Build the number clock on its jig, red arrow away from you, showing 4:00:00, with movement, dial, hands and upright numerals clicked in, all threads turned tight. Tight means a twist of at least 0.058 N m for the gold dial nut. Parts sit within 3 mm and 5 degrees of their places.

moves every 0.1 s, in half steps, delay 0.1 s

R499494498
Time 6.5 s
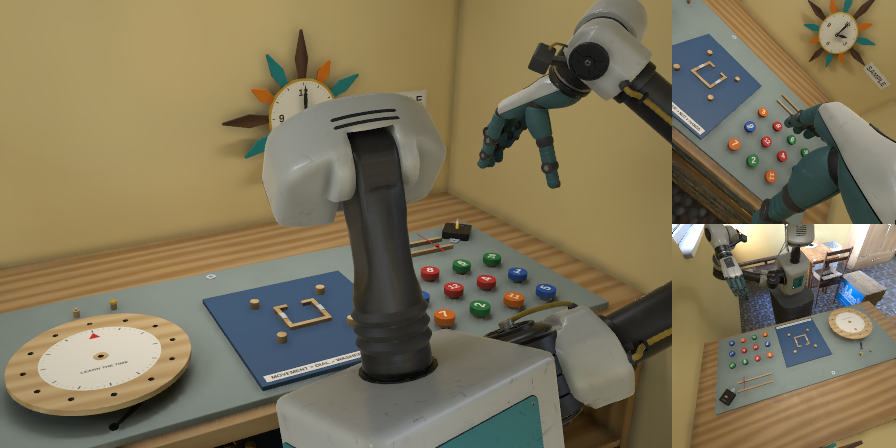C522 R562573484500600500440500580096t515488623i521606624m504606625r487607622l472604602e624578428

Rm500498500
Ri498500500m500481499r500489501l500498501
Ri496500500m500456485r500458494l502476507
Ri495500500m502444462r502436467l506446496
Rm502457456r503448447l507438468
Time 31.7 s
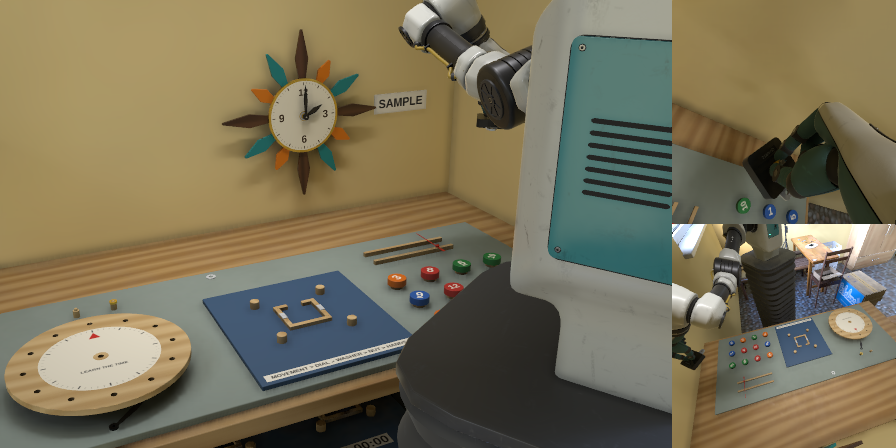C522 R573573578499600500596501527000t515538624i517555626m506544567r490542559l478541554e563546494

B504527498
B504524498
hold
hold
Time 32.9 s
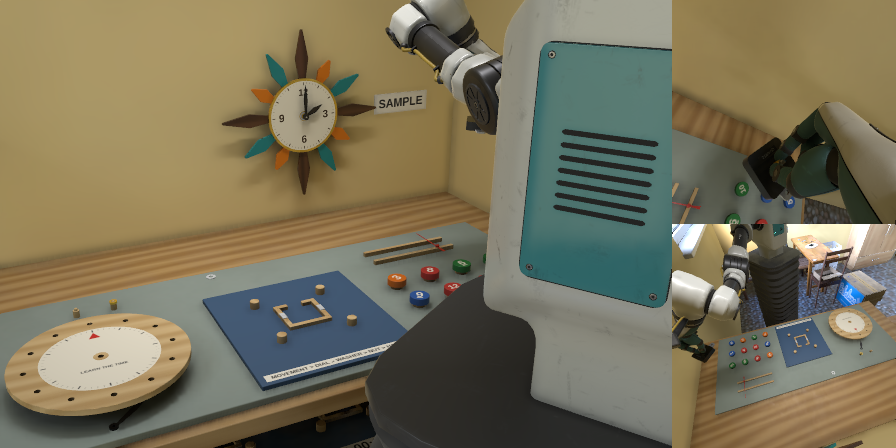C522 R567572571500600500596500526000t515538624i517555626m506544567r490542559l478541554e557546488

hold
R490504485500484500500
R475510472500466500500
R463520461500450500500
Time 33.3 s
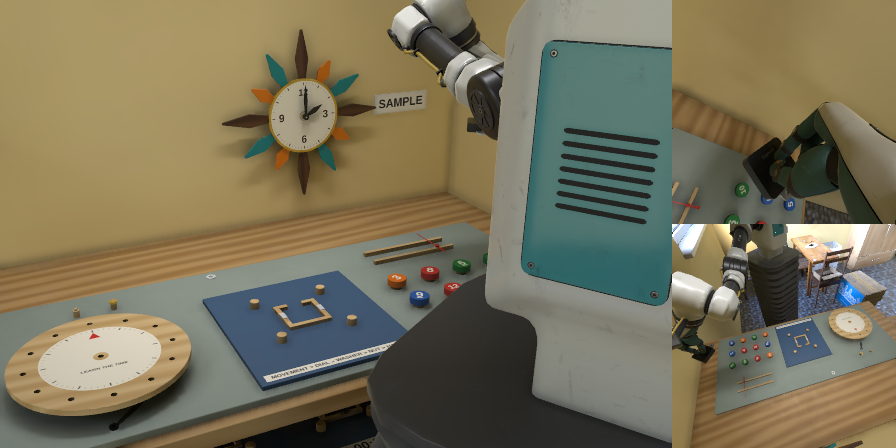C522 R567574571500600500595500532000t515538624i517555626m506544567r490542559l478541554e559548487

R458522457500442500500
R453528453500436500500t502507498i501493498m500500499
R447530452499428502500t502508497i501492497m500500498r499500499l500500499
R446532449499424502500t502510497i501490497m500500497r499500498l500501498
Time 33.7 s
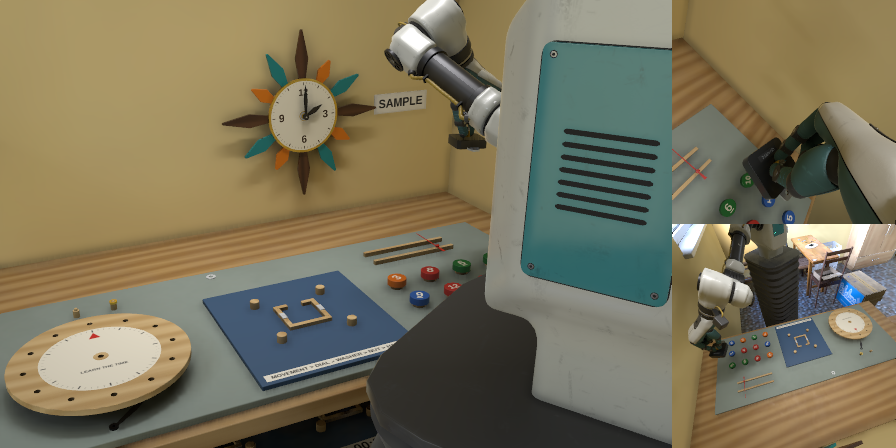C522 R558580563500600500574500567000t516538624i517555626m506544566r490542559l478541554e572564482

R444532449499424502500i501489496
R442532448499422502500t502511496m500501498r500501498l500501498
R441532450499424502500i502489496
R441532450499424502500
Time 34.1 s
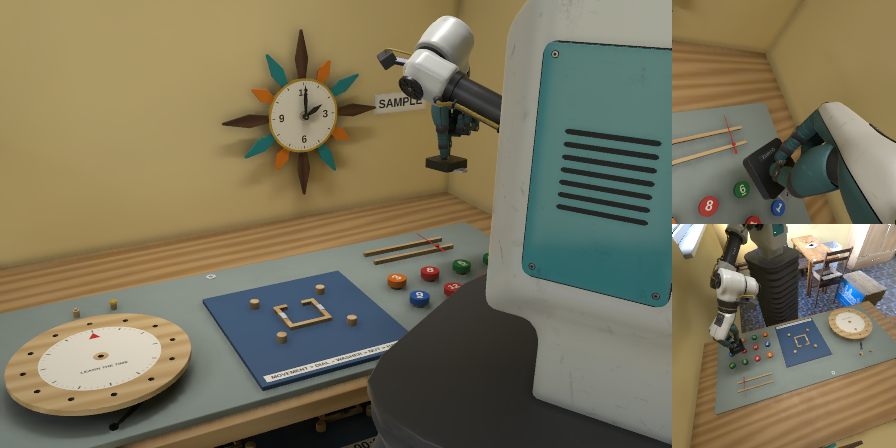C522 R547587553501600500531500595000t516538624i516555626m506545564r490543557l478542552e591569477

R440532448499422502500
R441532450499422502500
R441532450499424502500
R439532452499424502500
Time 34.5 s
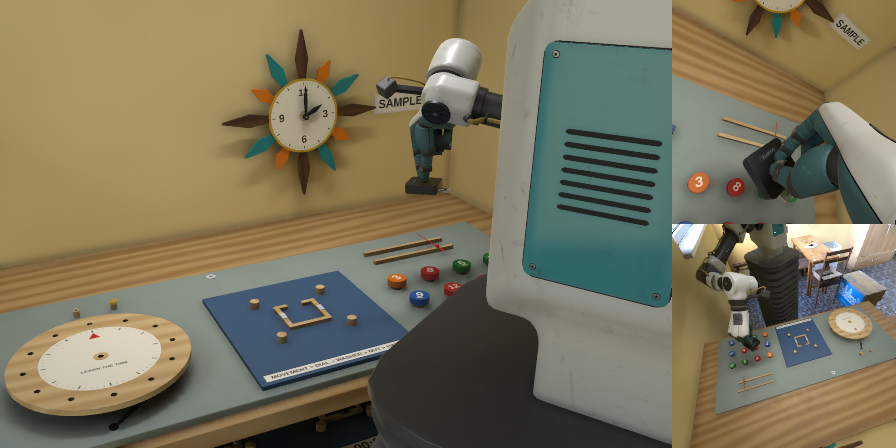C522 R536594543501600500479501598000t516538624i516555626m506545563r490543556l478542551e607562475

R439532452499422504500
R440532454499422504500
R440532454499422502500
R440532454501424502500
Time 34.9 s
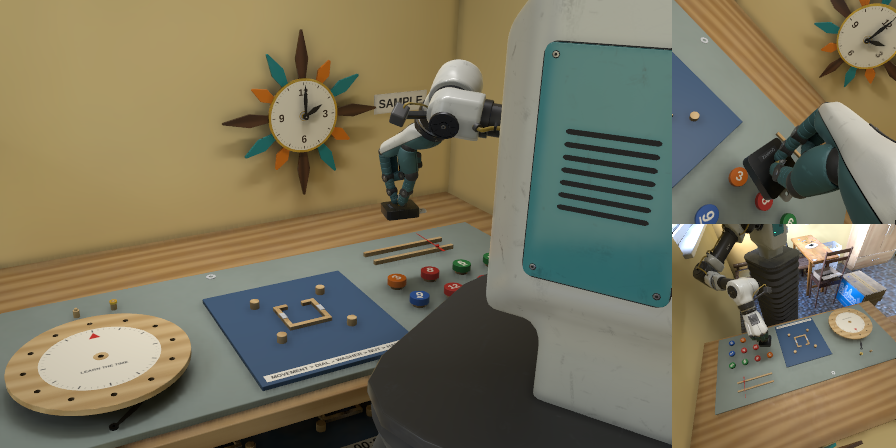C522 R525602533501600499432501574000t516538624i516555626m506545563r490543556l478542551e610561473

R441532452501424502500
R441534450499424502500
R441534450500424500500
R441534450500424500500t501510497i502490496m500500499r500500499
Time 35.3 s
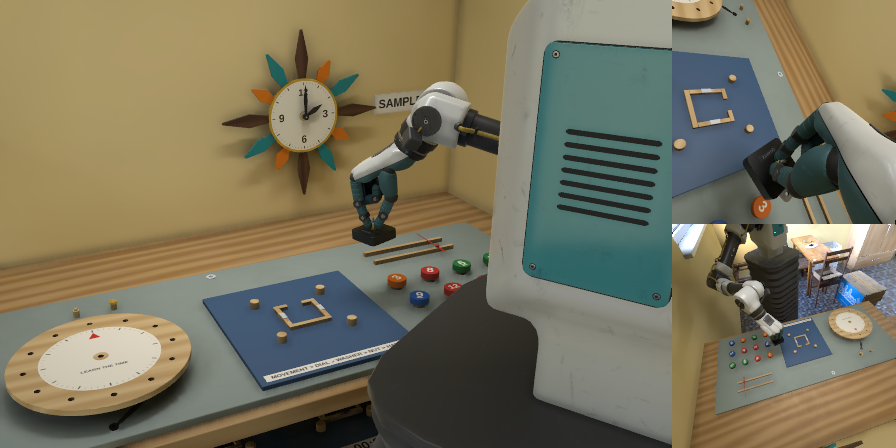C522 R513609523500600499405500531000t516538624i516555626m506545563r490543556l478542551e601572471

R441532450500422500500t501509497i501491497
R441532450499422502500
R444532449499422502500t501510497i501490497
R444534449502422501500t501511497i502489496
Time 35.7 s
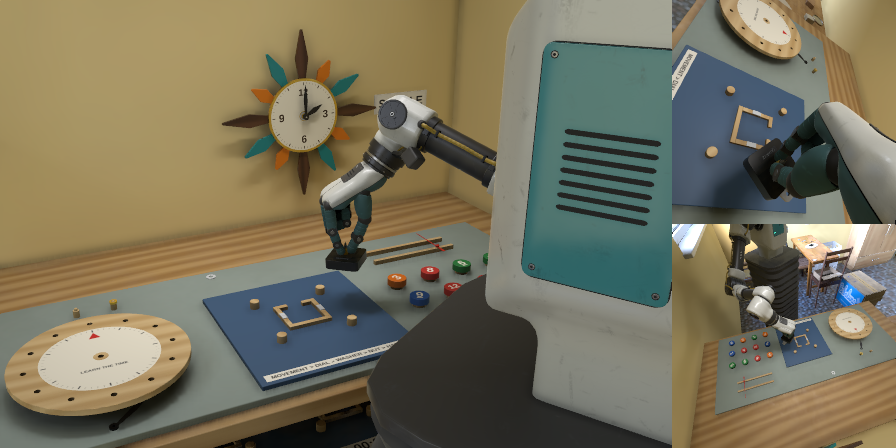C522 R502616514500600499402500479000t515538624i516555626m506545563r490543556l478542551e583582468

R444532449502422501500t502509497i502490496
R445532451500426500500t502511497i502489496
R454530458500436500500t502511496
R466526467500452500500
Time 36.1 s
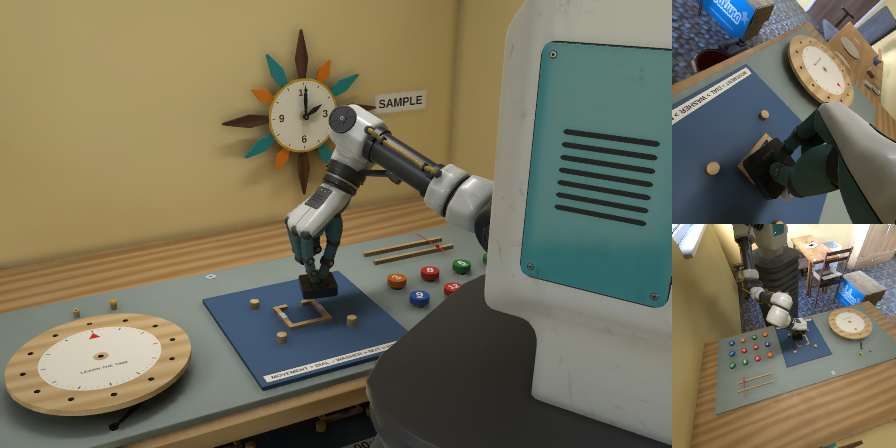C522 R491624504500600500426500433000t515538624i517555626m506545562r490543556l478542551e560585464

R483514481500474500500
Rt501507498i501491497
R503496497502500501500t501504499i501494498m500500501r500500501
Rm500499502r500499502l501499501
